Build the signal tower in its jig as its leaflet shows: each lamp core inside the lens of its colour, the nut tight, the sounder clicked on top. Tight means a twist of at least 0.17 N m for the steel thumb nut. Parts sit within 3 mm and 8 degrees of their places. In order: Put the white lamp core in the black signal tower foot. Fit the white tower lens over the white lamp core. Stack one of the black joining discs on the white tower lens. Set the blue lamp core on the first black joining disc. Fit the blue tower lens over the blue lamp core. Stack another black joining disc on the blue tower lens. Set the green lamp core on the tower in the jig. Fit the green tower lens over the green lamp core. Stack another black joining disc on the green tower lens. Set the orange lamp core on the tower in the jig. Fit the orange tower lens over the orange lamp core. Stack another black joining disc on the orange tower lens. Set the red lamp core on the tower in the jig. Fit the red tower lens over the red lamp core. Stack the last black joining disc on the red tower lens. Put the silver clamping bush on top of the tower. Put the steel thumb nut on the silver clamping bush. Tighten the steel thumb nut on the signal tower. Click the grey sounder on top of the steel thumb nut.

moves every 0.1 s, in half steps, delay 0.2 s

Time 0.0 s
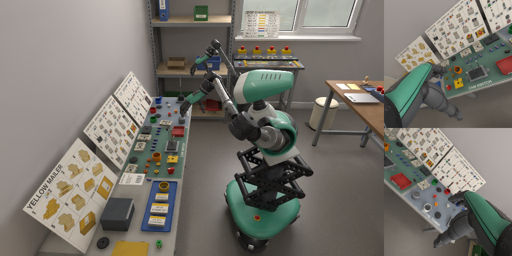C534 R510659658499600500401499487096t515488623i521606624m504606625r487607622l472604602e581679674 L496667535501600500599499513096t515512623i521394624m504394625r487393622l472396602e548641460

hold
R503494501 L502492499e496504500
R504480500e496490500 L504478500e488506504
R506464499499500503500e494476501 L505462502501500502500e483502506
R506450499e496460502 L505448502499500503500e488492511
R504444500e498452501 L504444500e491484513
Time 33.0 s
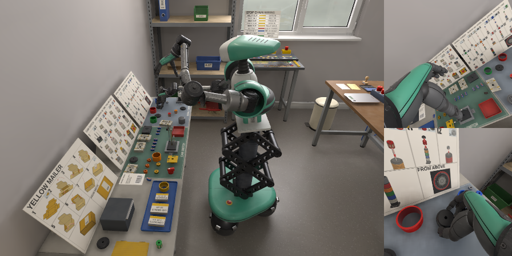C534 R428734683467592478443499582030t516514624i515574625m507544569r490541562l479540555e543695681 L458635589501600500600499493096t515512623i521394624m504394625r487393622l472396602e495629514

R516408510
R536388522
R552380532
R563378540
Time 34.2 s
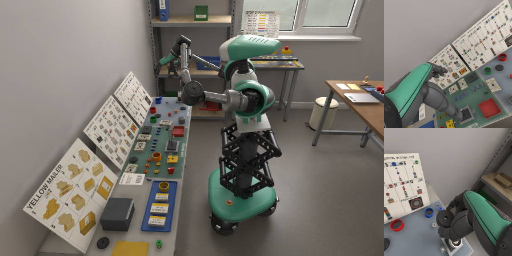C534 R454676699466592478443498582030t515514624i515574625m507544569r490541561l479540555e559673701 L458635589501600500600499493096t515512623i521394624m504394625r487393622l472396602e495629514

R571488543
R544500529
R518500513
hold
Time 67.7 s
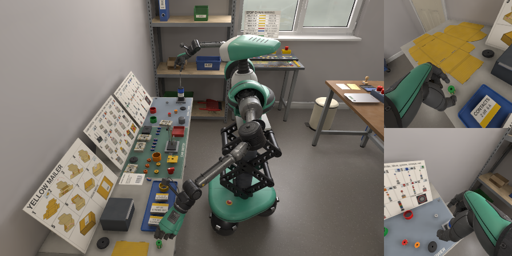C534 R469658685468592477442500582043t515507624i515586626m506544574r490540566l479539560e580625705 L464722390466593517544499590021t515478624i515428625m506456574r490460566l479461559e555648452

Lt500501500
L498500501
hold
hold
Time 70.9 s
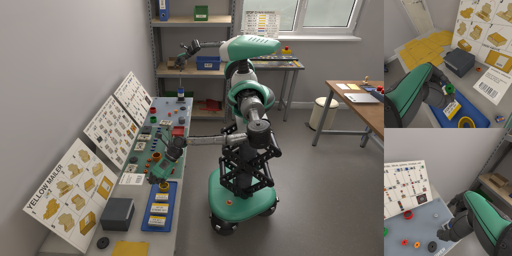C534 R469658685468592477442500582043t515507624i515586626m506544574r490540566l479539560e580624705 L451705446466592517546501589010t515471624i516437625m506456567r490459559l478459553e562646451

L475460633500506500500
L475460633
L475460632502504499500e413496524
L475460632502504499500e410488530
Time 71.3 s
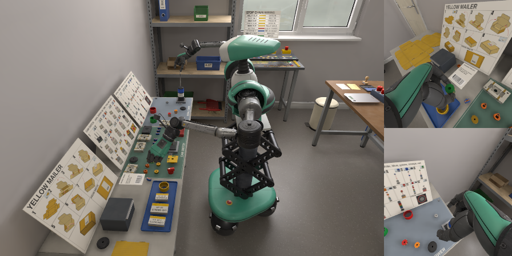C534 R469658685468592477442500582043t515507624i515586626m506544574r490540566l479539560e580624705 L445696476466592519549500587010t515471624i516437625m506456567r490459559l478459553e552646453

L476458631t502493499
R500500500 L477460632499504498500
L475460632500504500500
L475460632500506500500e406484567
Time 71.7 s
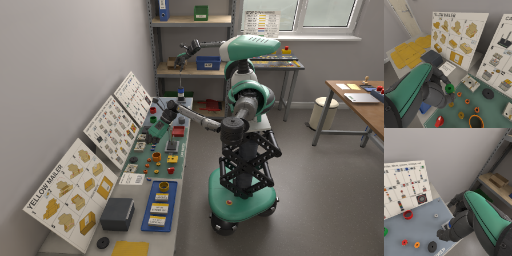C534 R469658685468592477442500582043t515507624i515586626m506544574r490540566l479539560e580624705 L440688503467592520551500586010t515471624i516437625m506456567r490459559l478459553e534645458

L476458631e411478576
L476456631500504500500e415476585
L476458631502504499500e422480593
L475460632502504499500e429480603
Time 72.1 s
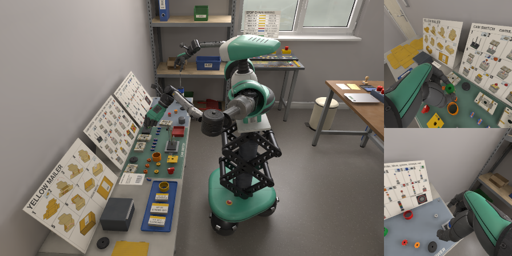C534 R469658685468592477442500582043t515507624i515586625m506544574r490540566l479539560e580624705 L436681526468592521554500584010t516471625i516437625m506456567r490459559l478459553e515642472

L475458632501504502500e440480607
L476458631501504502500e449476613
L478458630501504502500e459472619
L476458631500504500500
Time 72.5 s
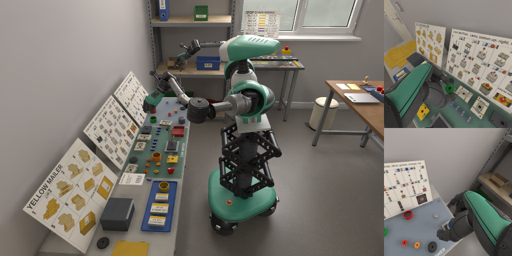C534 R469658685468592477442500582043t515507624i515586626m506544574r490540566l479539560e580624705 L430672556469592522556499583010t516471625i516437625m506456567r490459559l478459553e500638492

L476460631500504500500
L477464619501504502500
L483470600501504502500
L489478566
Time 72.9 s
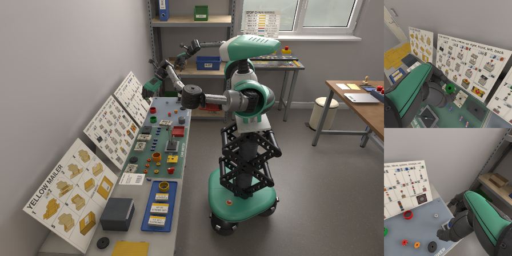C534 R469658685468592477442500582043t515507624i515586626m506544574r490540566l479539560e580624705 L426664583470593522558499582010t516471625i516437625m506456567r490459559l478459553e494633518

L495488530
hold
L498500496
hold
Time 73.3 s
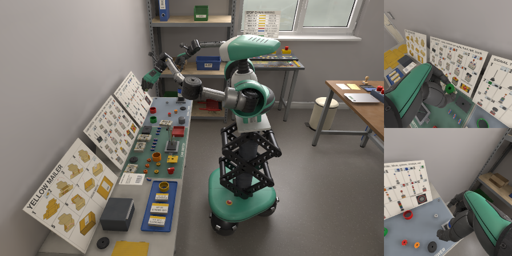C534 R469658685468592477442500582043t515507624i515586625m506544574r490540566l479539560e580624705 L423659598470592523559500581010t516471625i516437625m506456567r490459559l478459553e495631534

Lt499493498 B500500499
B500498493
B500494482
B500490467
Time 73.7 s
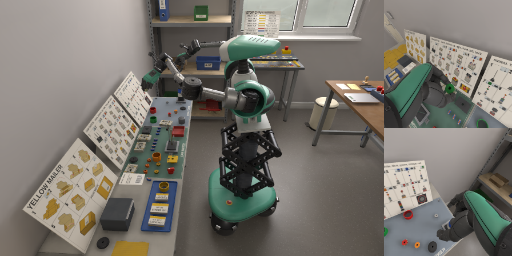C534 R469658685468592477442500582043t515507624i515586626m506544574r490540566l479539560e580624705 L423659597469592523559499581010t516471625i516437625m506456567r490459559l478459553e494631534

B499486454
B499483442
B499480433
B498478425
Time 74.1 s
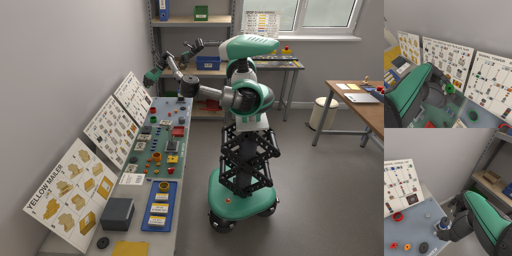C534 R478658697466592480449500586043t515507624i515586626m506544574r490540566l479539560e590624708 L425659613471592526566499575010t515471624i516437625m506456567r490459559l478459553e491631544

Lt502493498 B498476421
B498476419
B498476419
B497477422
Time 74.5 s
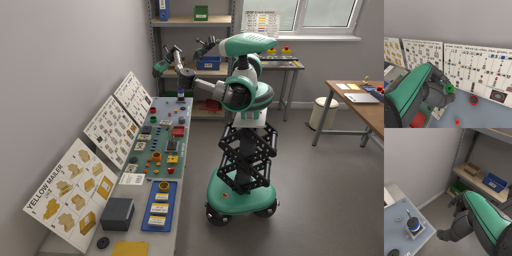C534 R506658725463592487467500595043t515507624i515586625m506544574r490540566l479539560e618624712 L437659653477592531579499561010t515471624i516437625m506456567r490459559l478459553e488631572

B498479429
B499482438
B499485448
B499488460
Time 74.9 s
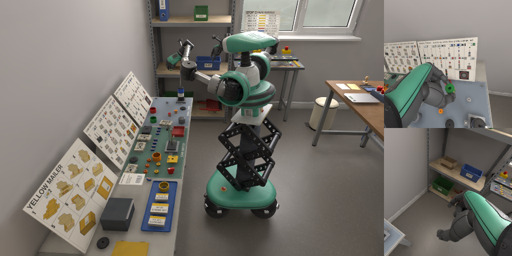C534 R541658747461592495488500599043t515507624i515586626m506544574r490540566l479539560e647624711 L458659692484592535591500542010t516471624i516437625m506456567r490459559l478459553e490631601

B500492474
hold
hold
hold
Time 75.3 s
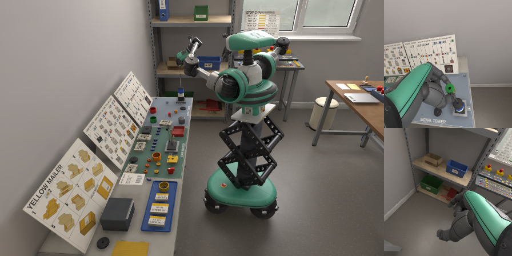C534 R562658756460592500500500600043t515507624i515586626m506544574r490540566l479539560e663624707 L473659711488592537595500531010t516471624i516437625m506456567r490459559l478459553e494631617

hold
L503498501
hold
hold
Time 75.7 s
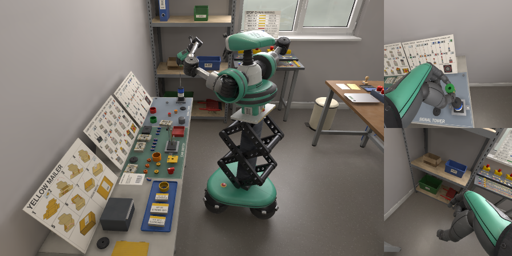C534 R562658756461592500501500600043t515507624i515586626m506544574r490540566l479539560e663624707 L473659711489592537595499531010t516471624i516437625m506456567r490459559l478459553e494631618

hold
L495516494
L491534491
L488544490
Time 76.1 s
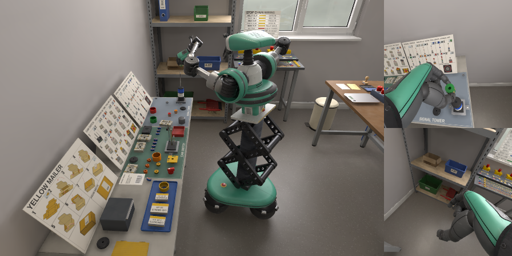C534 R562658756460592500501500600043t515507624i515586626m506544574r490540566l479539560e663624707 L473659711488592537595500531010t516471624i516437625m506456567r490459559l478459553e494631618

L488542490
L493526495
L496510497
Lt500493499
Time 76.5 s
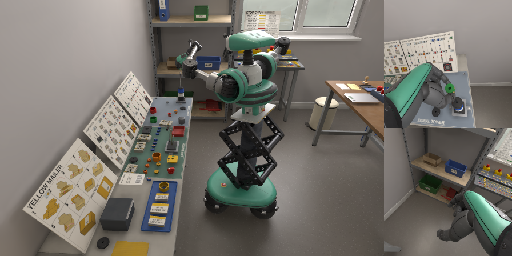C534 R562658756460592500501500600043t515507624i515586626m506544574r490540566l479539560e663624707 L472667710488592537595500531010t516471624i516437625m506456567r490459559l478459553e491635616

hold
hold
hold
L500510500500500496500
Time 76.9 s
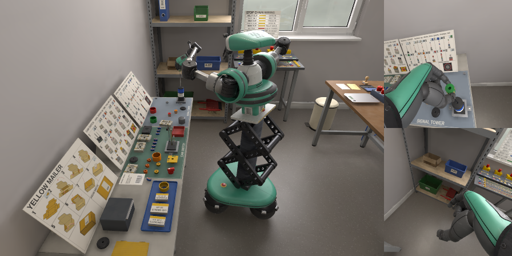C534 R562658756460592500501500600043t515507624i515586625m506544574r490540566l479539560e663624707 L471668709488592537595500531010t515471625i516437625m506456567r490459559l478459553e491636615

L501520502500500491500
L498530501
L500538500
L500564500e495524498
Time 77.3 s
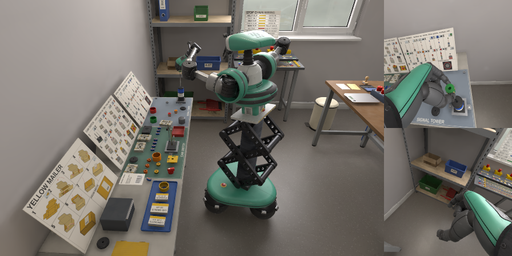C534 R562658756460592500501500600043t515507624i515586625m506544574r490540566l479539560e663624707 L471670709491593537595497531010t515471625i516437625m506456567r490459559l478459553e491637615

L500588500
L500606500
L500606500
L502588499
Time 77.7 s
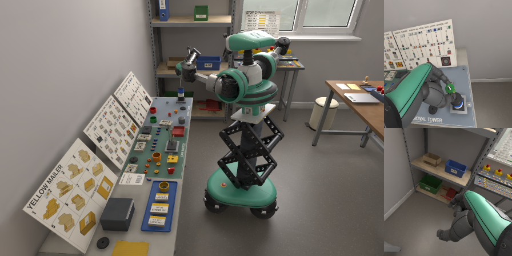C534 R562658756460592500501500600043t515507624i515586625m506544574r490540566l479539560e663624707 L471680710492593537595496531010t515471625i516437625m506456567r490459559l478459553e490642615

L501564497t500495499i500506499e503526501
L500536500t500498500i500502500e503510501
L500518500t500501500i500499500
Lt500501500
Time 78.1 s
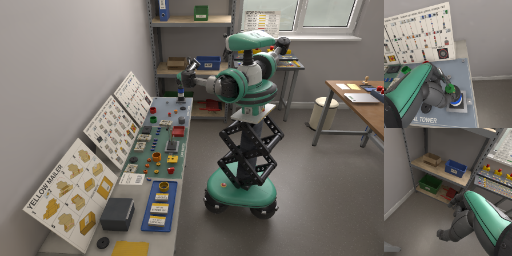C534 R562658756461592500501500600043t515507624i515586626m506544574r490540566l479539560e663624707 L471700709492593537595496531010t515471625i516437626m506456567r490459559l478459553e490651615

Lt500502500i500498500
Lt500502500i500497500
Lt500505500i500494500m500500501r500500501l500500501
Lt500507500i500492500m500500502r500500502l500500502
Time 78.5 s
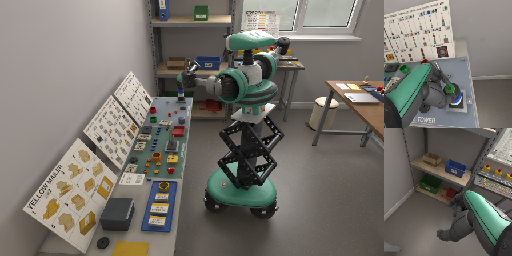C534 R562658756460592500501500600043t515507624i515586625m506544574r490540566l479539560e663624707 L472703710492593537595496531012t515473625i516435626m506456567r490459559l478459553e490651615

Lm500499504
Lt500503500m500499504r500500502
Lm500500505r500500502l500500502
L504496485
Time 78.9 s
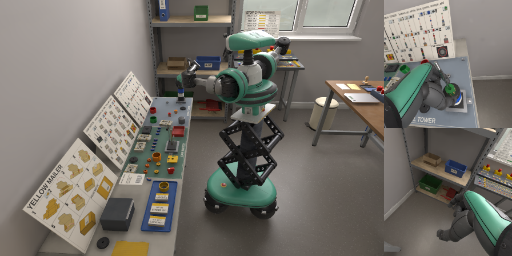C534 R562658756460592500501500600043t515507624i515586625m506544574r490540566l479539560e663624707 L472703710492593537595496531023t515479625i516428626m506456569r490459561l478459555e490651615

L513488460r500500502
L509488433i499499499m500500501r500500502l500500502
L493494411
L469510399t500502500i499498500r500500502e451500408
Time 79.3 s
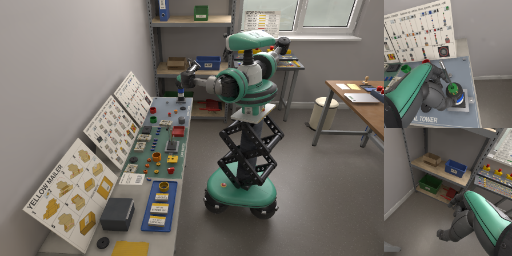C534 R562658756460592500501500600043t515507624i515586626m506544574r490540566l479539560e663624707 L473702706492593537595496531024t515480625i516426626m506456574r490459563l478460557e488651612

L446522393498500501500i500498500r500501502l501501501e455500397
L430532392t500504499i500497500e463504391
L425534392498500501500l501501501e472508387
L426534394t500504499i500496500e482506388
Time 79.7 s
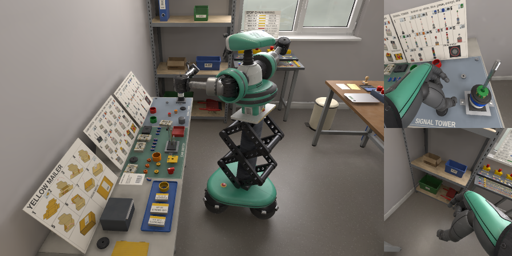C534 R562658756460592500500500600043t515507624i515586625m506544574r490540566l479539560e663624707 L467703688491592537595496531026t515481625i515425625m506456574r490459565l478460559e479651594

L428534393501500502500t500503500e489504389
L428532393t500504500i500496500e498504394
L427532391e506504396
L425532392499500503500t500504500i500496500e513500402
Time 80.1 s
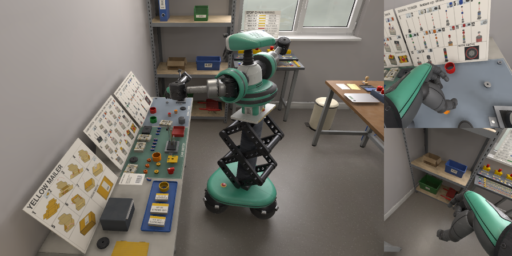C534 R562658756460592500500500600043t515507624i515586625m506544574r490540566l479539560e663624707 L452710666491592537595497531032t515486624i515421625m506456574r490460566l479461560e474652572

L427534391e518500408
L429532395t500503500i500497500e522500415
L431530398e525500425
L442534415t501502500i500498500e521500444
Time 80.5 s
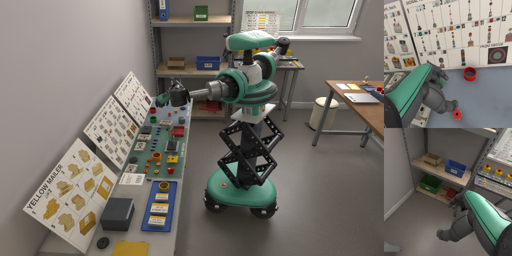C534 R562658756460592500501500600043t515507624i515586626m506544574r490540566l479539560e663624707 L438717644490592537595499531038t514490624i515417625m506456574r490460566l479461560e476653551

L459538440501500502500
L479536468
hold
L499504498
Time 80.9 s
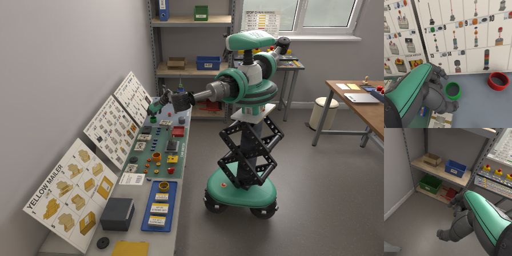C534 R562658756460592500501500600043t515507624i515586625m506544574r490540566l479539560e663624707 L426724627490592537595499530042t515492624i515414625m506456574r490460566l479461560e480653540

hold
hold
L496514511
L492530520t500496500i500503500
